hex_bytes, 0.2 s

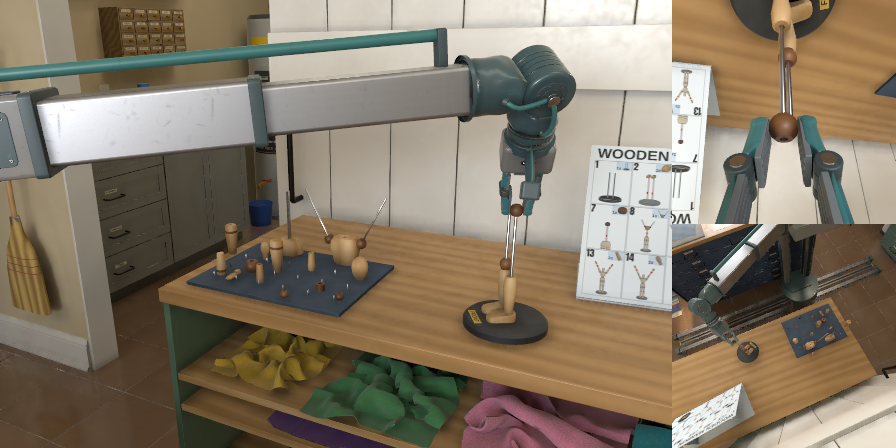R 280 252 896, 9 86 51, -99 0 17, 20. Base. Camera 474, 0 30 95, 100 2 0

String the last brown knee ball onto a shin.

80E803827800800800FF5800800800
